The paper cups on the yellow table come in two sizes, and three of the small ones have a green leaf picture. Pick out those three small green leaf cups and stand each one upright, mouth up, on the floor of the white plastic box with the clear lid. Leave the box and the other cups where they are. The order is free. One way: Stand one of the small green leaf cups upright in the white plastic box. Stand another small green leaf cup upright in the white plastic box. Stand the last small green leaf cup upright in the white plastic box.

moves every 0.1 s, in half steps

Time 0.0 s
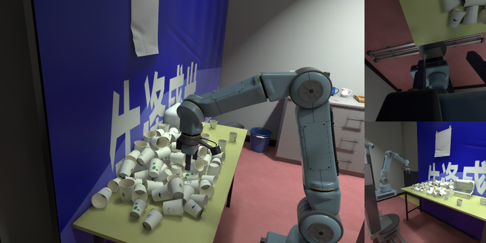C520 R514613445500600500533500594072e587535423

hold
R493502504498506501500
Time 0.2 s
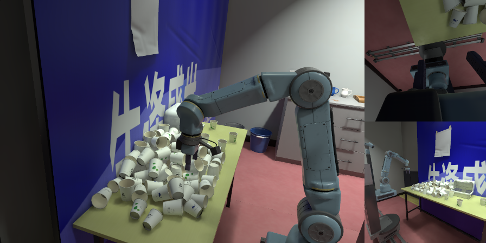C520 R513613445499600500534500594072e587535423

R481506512496514500500
R469512522493522500500
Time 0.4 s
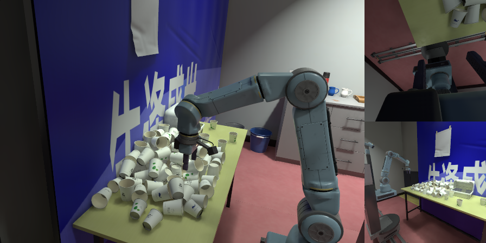C520 R511614447499600498540502592072e585535424

R461516527490530499500
R454516529488534500500
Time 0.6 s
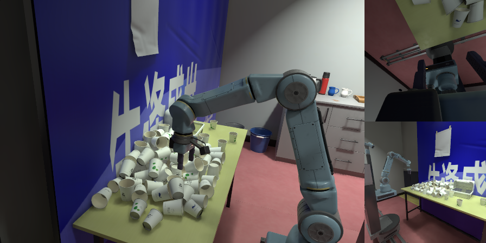C520 R506616450499600494551506586072e580537426

R453516530488534503500
R451516531488536503500
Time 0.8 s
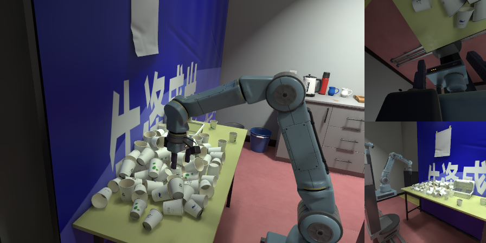C520 R502617452498600491559509580072e575540429

R452516533488536500500
R451518531488536500500
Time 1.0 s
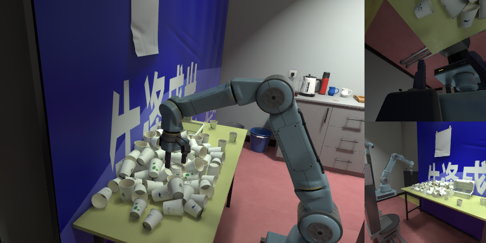C520 R495619457496599485572513568072e569542432

R453518530489534502500
R453516530489534502500
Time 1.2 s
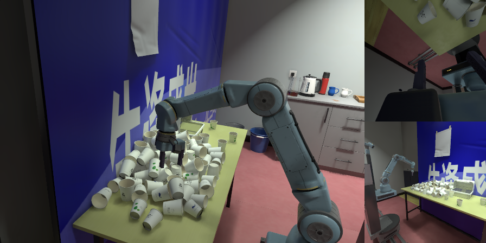C520 R490621460493598482580516558072e565546435

R451516531488536503500
R454516532488536503500
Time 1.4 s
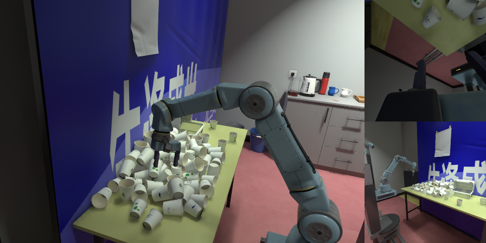C520 R485623463489597479587520545072e560549438

R454516532488536500500
R451518531488536500500
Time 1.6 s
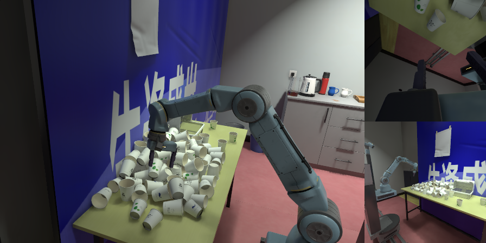C520 R480625467487596476592521532072e556553440

R451518531489534502500
R450520534488534503500
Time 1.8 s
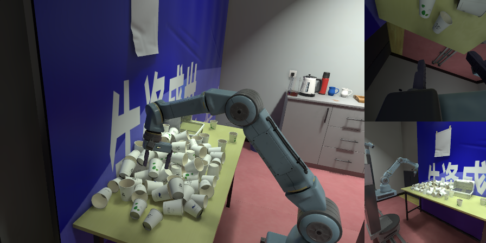C520 R474626470483595474596523519072e552557443

R449526535488536503500
R449540535488536500500
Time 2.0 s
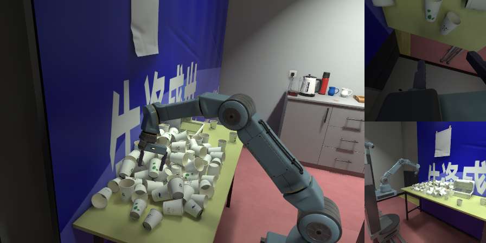C520 R469630474478594472597524504072e548561446

R447554536488534500500
R450566534489528502500
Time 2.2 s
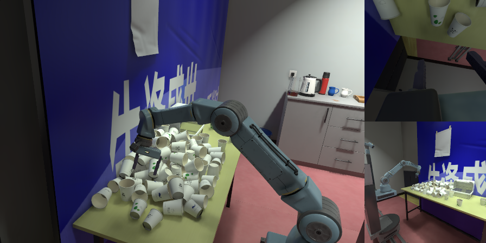C520 R463636478475592471597523492072e543568449

R461572527494520502500
R475566516497512502500
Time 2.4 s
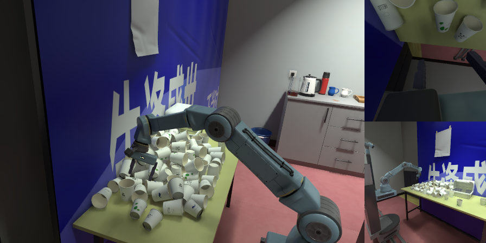C520 R459644480473592470596523485072e539574452

R487552509
R496528505
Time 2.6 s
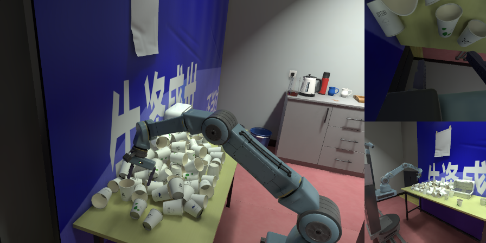C520 R458648481472591470596524484072e537578453

R498510501
hold
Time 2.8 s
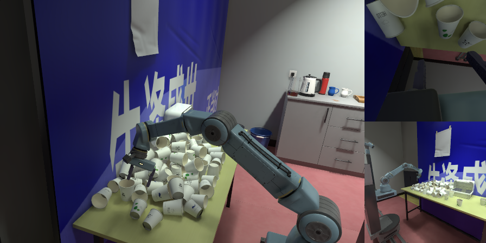C520 R458650481472591470596524484072e537578454

hold
R504520507
R510544515500502500500
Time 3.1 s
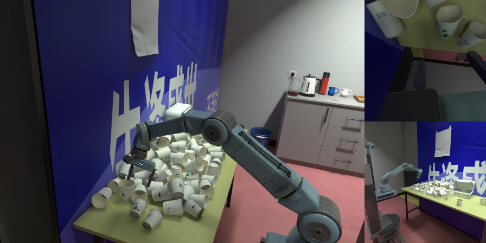C520 R458650481472591470596524484072e537579454

R516568525500504500500
R519580526500504500500
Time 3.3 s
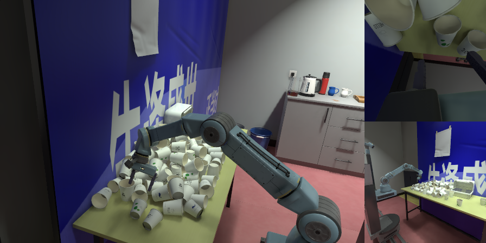C520 R460658484472591471595524483072e536581456

R511584517
R500580504
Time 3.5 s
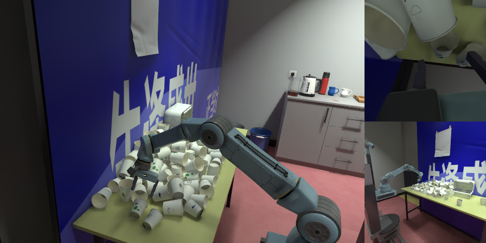C520 R461667486471591471595524482072e535585459

R497566495
R496550493
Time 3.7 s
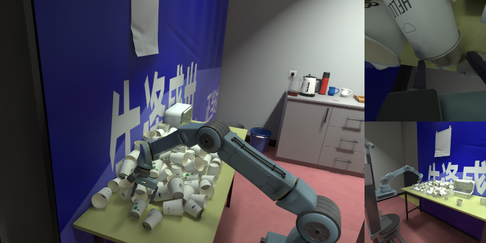C520 R460675486471591471595524482072e533589460

R496536493
R500526496500502500500
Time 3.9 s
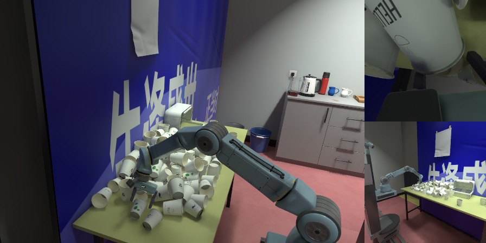C520 R460678485471591471595524482072e532592460

hold
R500502500
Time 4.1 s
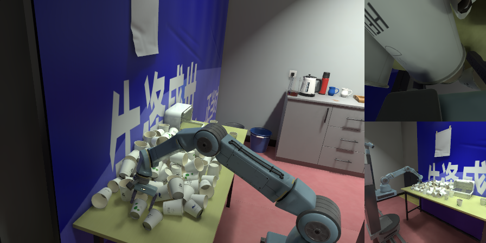C520 R460681485471591471595524481072e532592460

hold
hold
